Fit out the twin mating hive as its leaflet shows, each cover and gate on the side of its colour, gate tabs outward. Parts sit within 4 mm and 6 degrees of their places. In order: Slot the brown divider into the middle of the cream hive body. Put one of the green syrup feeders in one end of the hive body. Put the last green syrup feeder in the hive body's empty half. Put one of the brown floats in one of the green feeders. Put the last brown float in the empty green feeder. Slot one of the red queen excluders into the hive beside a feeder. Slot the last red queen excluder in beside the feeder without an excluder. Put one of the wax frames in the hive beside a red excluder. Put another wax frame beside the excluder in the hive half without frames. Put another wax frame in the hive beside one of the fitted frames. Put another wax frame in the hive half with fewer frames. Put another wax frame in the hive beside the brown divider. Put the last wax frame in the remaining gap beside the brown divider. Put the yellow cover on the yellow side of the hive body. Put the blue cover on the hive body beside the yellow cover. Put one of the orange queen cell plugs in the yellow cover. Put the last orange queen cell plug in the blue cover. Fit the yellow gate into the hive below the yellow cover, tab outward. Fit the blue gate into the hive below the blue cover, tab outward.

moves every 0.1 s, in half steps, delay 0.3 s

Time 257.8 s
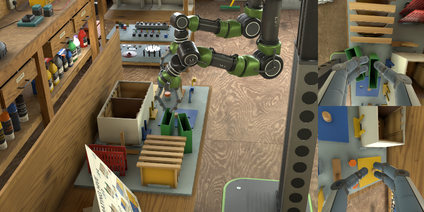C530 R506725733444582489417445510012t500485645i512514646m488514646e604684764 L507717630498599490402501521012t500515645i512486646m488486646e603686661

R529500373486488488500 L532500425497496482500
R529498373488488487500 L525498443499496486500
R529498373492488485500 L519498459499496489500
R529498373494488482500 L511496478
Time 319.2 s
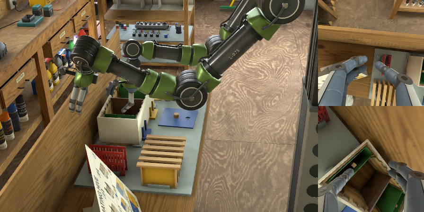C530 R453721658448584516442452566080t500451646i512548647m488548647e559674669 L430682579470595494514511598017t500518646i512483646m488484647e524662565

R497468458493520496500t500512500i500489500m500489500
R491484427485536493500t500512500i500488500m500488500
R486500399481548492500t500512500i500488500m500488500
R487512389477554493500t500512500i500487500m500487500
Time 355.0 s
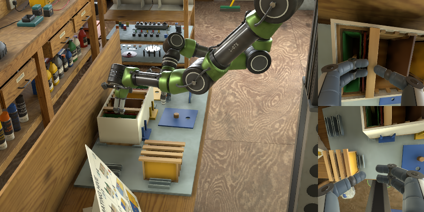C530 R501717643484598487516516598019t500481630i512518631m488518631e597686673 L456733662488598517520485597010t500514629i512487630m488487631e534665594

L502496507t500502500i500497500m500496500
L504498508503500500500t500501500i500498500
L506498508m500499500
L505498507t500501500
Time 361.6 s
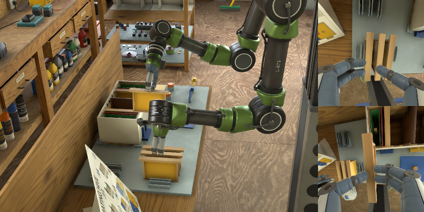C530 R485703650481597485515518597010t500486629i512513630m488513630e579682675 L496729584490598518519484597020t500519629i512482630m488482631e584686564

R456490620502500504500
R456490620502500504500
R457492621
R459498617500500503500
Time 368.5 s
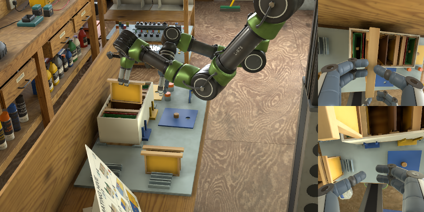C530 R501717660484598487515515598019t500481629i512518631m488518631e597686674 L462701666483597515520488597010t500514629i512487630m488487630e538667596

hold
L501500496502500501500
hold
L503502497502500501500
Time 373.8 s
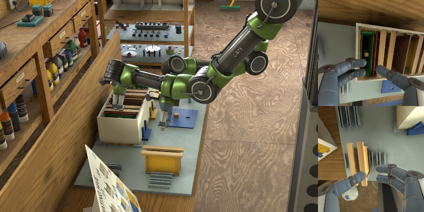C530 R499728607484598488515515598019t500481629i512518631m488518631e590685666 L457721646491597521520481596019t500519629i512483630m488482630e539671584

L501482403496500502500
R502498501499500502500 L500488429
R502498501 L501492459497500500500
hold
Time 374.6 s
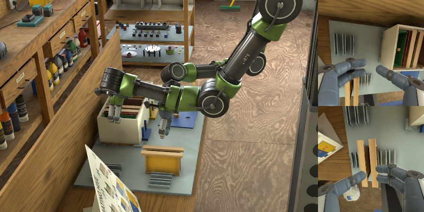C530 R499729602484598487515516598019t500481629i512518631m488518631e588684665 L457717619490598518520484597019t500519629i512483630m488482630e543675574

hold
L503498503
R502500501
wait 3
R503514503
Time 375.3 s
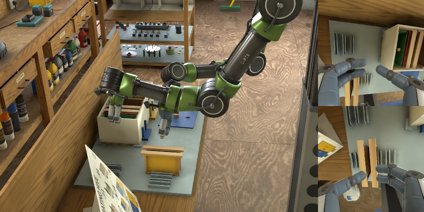C530 R499729602484598487515516598019t500481629i512518631m488518631e588684665 L457717619490598518519484597019t500519629i512483630m488482630e543675574

R503534503
R505554504
R503562503
R503556503
R503542503
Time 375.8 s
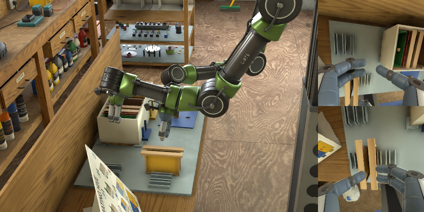C530 R499734602484598487515515598019t500481629i512518631m488518631e589684665 L457717619490598518519484597019t500519629i512483630m488482630e543675574

R503522503
R503510500
Rt500499500
R503500500
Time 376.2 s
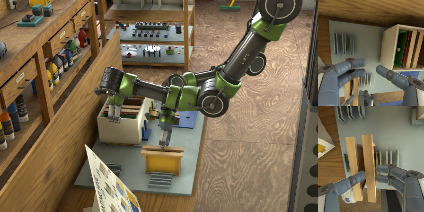C530 R499743603484598487515515598019t500481629i512518631m488518631e589684665 L457717619490598518519484597019t500519629i512483630m488482630e543675574

hold
Ri500496500m500495500 L502498501
Ri500495500
R501500498i500495500m500495500
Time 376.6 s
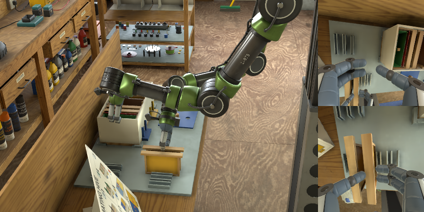C530 R499743603484598487515516598020t500481629i512518631m488518631e589684665 L457717619490598518519484597019t500519629i512483630m488482630e543675574

R503500497500498500500i500495500m500494500
Ri500495500m500494500
Ri500500499m500499499
Rt500505498i500499499m500499498
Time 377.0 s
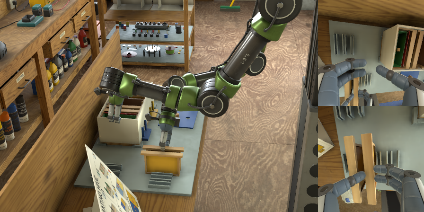C530 R499743602484598487515516598016t500480630i512513631m488513631e588684665 L457717620490598518519484597019t500519629i512483630m488482630e543675574

hold
R503498500i500498499m500498499
R503484500m500497499
R503466500i500498499
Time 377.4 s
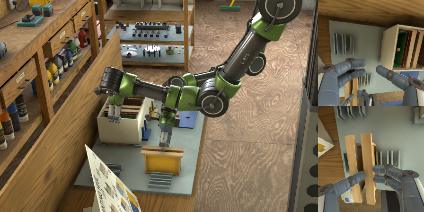C530 R499743602484598487515516598013t500482629i512512630m488512631e588684665 L457717620490598518519484597019t500519629i512483630m488482630e543675574

R502438501t500503499i500497499m500497499
R502418501t500504498m500497498
R503396503t500505498i500497499m500496498
R502382504t500506497
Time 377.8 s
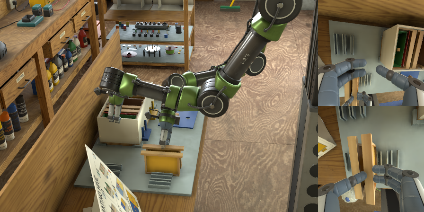C530 R499738602484598487514516598011t500483629i512511630m488511630e589684665 L457717620490598518519484597019t500519629i512483630m488482630e543675574

R494376519i500496498
R486382538500500500500t500507496i500495498m500495497
R474408567m500494497
R466436592499500502500
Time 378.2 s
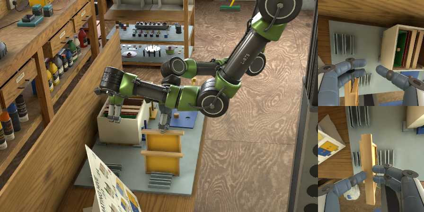C530 R499719603483598487514516598010t500483629i512511630m488511630e587684665 L457717620490598518519484597019t500519629i512483630m488482630e543675574

R460462613500500503500
R457478618 L506500500
R456488623500500503500 L519502490
R455492622500500503500 L537508479
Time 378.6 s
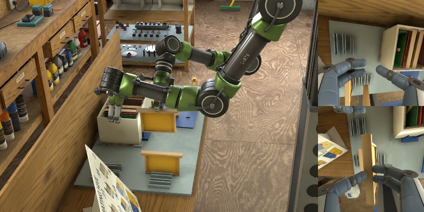C530 R493705617483597486514517598010t500483629i512510630m488510630e583683667 L457717619490598518519484597019t500519629i512483630m488482630e543675574

R455490622500500503500 L559516461
R456490620500500503500t500508495 L578522448
R456490620500500503500 L591526439
R456490620499500504500 L598528437
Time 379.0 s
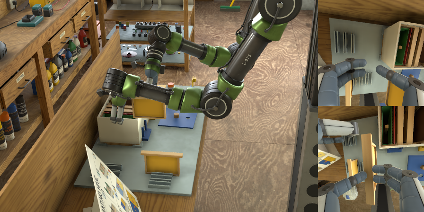C530 R484704639481597485514517598010t500483629i512510630m488510630e579682671 L462718616490598518519484597019t500519629i512483630m488482630e549678572

R455490622 L600530435
R455490622500500503500 L598530437
R455490622500500503500 L594528438
R456492620500500503500 L588526443
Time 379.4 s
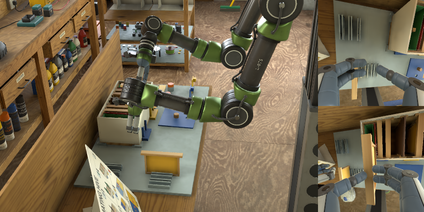C530 R476702660479597484513519597010t500483628i512511630m488511631e571680677 L478723605489598518519484597019t500519629i512483630m488482630e566684567

R459496617 L571522453
R461506608500500503500 L555516466
R472520576 L532508480
R485532542
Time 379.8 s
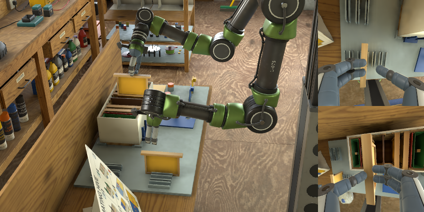C530 R467701682478596484513519597010t500483628i512511630m488511631e562675686 L494728595489598518519484597019t500519629i512483630m488482630e582686565

R496528515502502501500
hold
hold
R504498498502500501500
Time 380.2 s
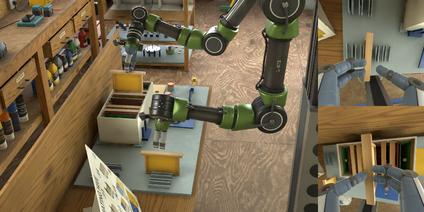C530 R463706692477596484513520597010t500483628i512511630m488511631e558672690 L498729593490598518519484597019t500519629i512483630m488482630e586686565

L501500498499500502500
R503498500
hold
L503500500
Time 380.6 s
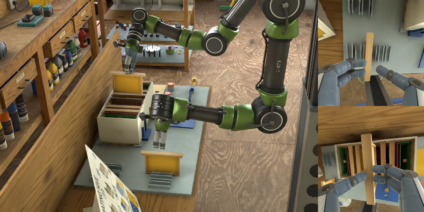C530 R463706692476596484513519597010t500483628i512511630m488511631e559672690 L498729593490598518519484597019t500519629i512483630m488482630e586686565

R504502501505500504500 L501516498
R507508504506500508500 L503534497
R507518504506500508500 L501552496
R504528501 L501560496
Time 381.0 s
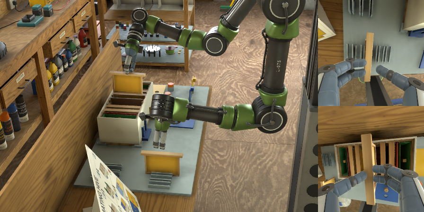C530 R463706692476596485513519597010t500483628i512511630m488511631e559673690 L497730593489598517520485597019t500519629i512483630m488482630e586686565

R503544500 L501556498
R501558498 L501542498
R494566500500500497500 L500524500
R487566502
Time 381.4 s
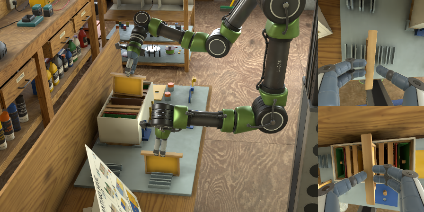C530 R463711693473595488512516598010t500483628i512511630m488511631e562674689 L497740592489598517520485597019t500519629i512483630m488482630e587686565

R489562501500500497500 L503502500
R494558500
R501548498 Lt500501501
R503540500
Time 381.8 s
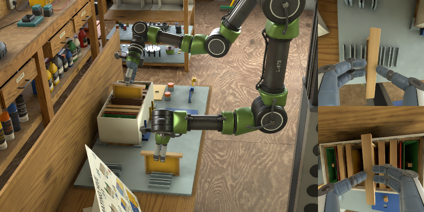C530 R462723693474596487513516598010t500483628i512511630m488511631e560673689 L497743592489598517520485597019t500519629i512483630m488482630e586686565

R506526500
R508514499500502500500
R508506499500500497500
R507504498500500494500
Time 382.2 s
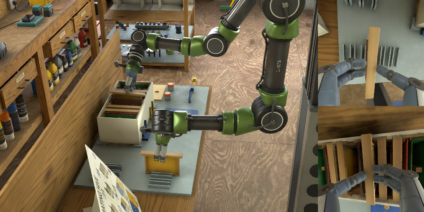C530 R461731693475596487513516598010t500483628i512511630m488511631e560673689 L497743592489598517520485597020t500519630i512483630m488482630e587686565

R501504498499500492500
R501504498499500492500
R501502498
hold
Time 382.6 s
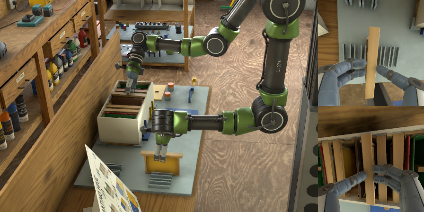C530 R462733693477597487513516598010t500483628i512511631m488511631e559672690 L497743592489598517520485597020t500519630i512483630m488482630e587686565

hold
hold
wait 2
R501498498
L500500497
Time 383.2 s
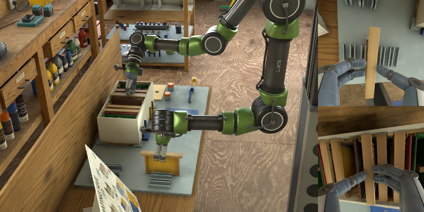C530 R462733693480597487514516598010t500483628i512511631m488511631e558672690 L497743592489598517520485597020t500519630i512483630m488482630e587686565

hold
R501498498 L501498498
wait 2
Rt500507497i500496498m500495498 L503498500502500501500t500496499i500503500m500503500
R501498498498500499500t500503499i500498499m500498499 L503498497503500500500t500494499i500505500m500505500
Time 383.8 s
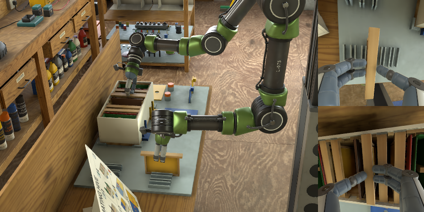C530 R462733693480597487514516598010t500483628i512511631m488511631e557671690 L497743592489598517520485597020t500519630i512483630m488482630e586686565

R501496496494500495500t500499500i500501500m500501500 L503498497504500501500
R498494493488500490500t500498500i500502500m500502500 Lt500501500i500502500m500500499
R498496490t500496500i500504500m500504500 L501500498503500500500t500498499i500501499m500502499
R498498490494500495500t500497500 Li500501499
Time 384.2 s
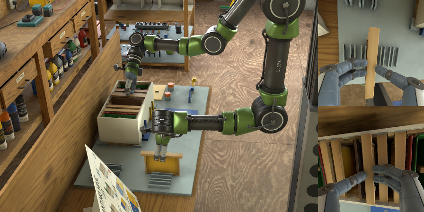C530 R462733693481597486514517598011t500483629i512511631m488511631e557671690 L497743592489598519520484597013t500516629i512486631m488485631e587686565

R502500488t500501500i500506500m500506500 L501500498t500496498i500502499m500503499
R501496490t500502500 L503498497t500497499m500502499
R501496490i500503500m500503500 L504484498m500502499
R499496492t500500501 L503464500t500497499i500502499
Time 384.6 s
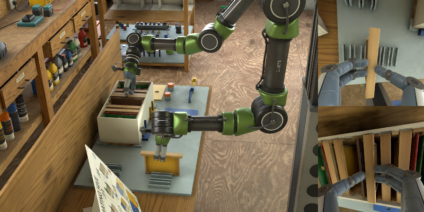C530 R461733691485597481515521597018t500480629i512515631m488515631e554669691 L497743592489597520520482596011t500515628i512487630m488486630e586686565

R501496496 L503436500t500496498i500503499m500503499
R503490500 L502416501
R504482501 L499394504t500495498i500504499m500504499
R503474503 L494384516t500494497i500504498
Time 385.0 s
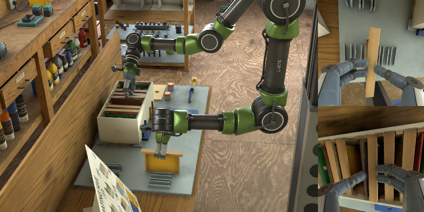C530 R461733690485597481515521597019t500481629i512518631m488518631e554669691 L497738592489597520519482596010t500514629i512487630m488487630e587686565

R504472501 L484394544499500502500i500505498m500505498
R502472501 L472416576t500493496
R499472507503502500500 L460444603499500502500t500492495i500506497m500506497
R496466515504506501500 L454462616500500503500
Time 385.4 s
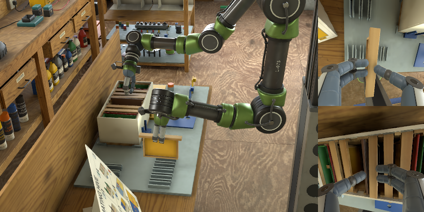C530 R461729690484597481515521597020t500481630i512518631m488518631e554669691 L496719595488597520519483597010t500514629i512487630m488487630e584686565

R492462528509510502500 L453474620499500504500
R490458536510514503500 L453478620
R488456542512518502500 L453478620499500504500
R487454544514518502500 L453478620
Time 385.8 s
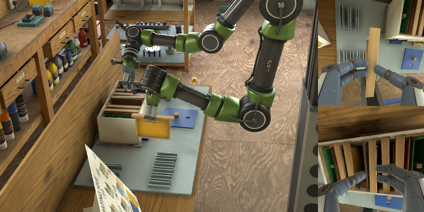C530 R460724693484597484517519597020t500481630i512518631m488518631e555670691 L488711614487598518520484597010t500514629i512487630m488487630e572685568

R485454545514520502500 L453478620499500504500
R485454545514518502500 L452478619
R484454544513518500500 L452478619499500504500
R485456542513516500500 L452478619499500504500
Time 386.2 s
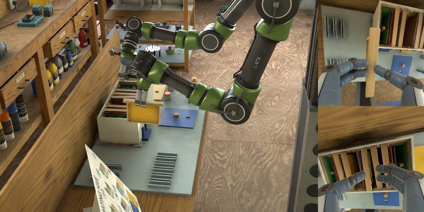C530 R457716701481598494528511595020t500481630i512518631m488518631e554669692 L479707635486598517520486597010t500514629i512487630m488487630e559682576

R489464535513514500500 L452478619500498506500
R492470528510512501500 L452478619500498506500
R493476520508510499500 L453484615
R496480515506508500500 L458492606499500504500
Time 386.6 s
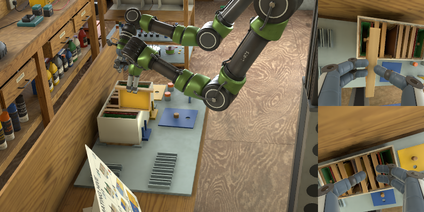C530 R454709709481598503537504593020t500481630i512518631m488518631e552667693 L470703657484597516520488597010t500514629i512487630m488487630e547674588

R498488509 L469514573
L484530541
L494528513
L500514500
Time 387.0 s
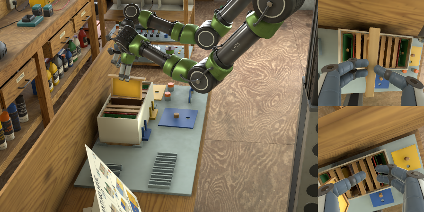C530 R453706712481598508542501591020t500481630i512518631m488518631e551666694 L462702676482597515520489597010t500514629i512487630m488487630e538664600

hold
hold
hold
hold
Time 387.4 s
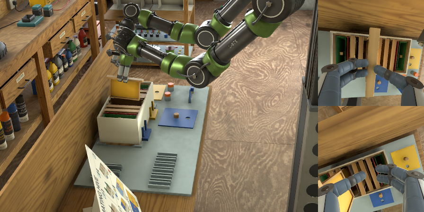C530 R453705712481598508542501591020t500481630i512518631m488518631e551666694 L461706678482597515520489597010t500514629i512487630m488487630e537663601

hold
hold
L501498496
hold
hold
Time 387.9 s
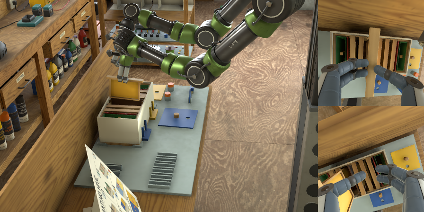C530 R453705713481598508542501591020t500481630i512518631m488518631e551666694 L461706678482597515520489597010t500514629i512487630m488487630e537663601

hold
L501514496504500498500
L502532494505502497500
L504552493505502497500
L501562496
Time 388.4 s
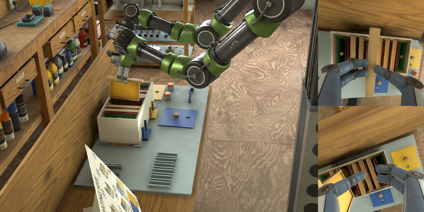C530 R453705712481598508542501591020t500481630i512518631m488518631e551666694 L461706678482597515520489597010t500514629i512487630m488487630e537663601

L494566498501500498500m500505498
L487566500500498497500
L489560501
L494558498
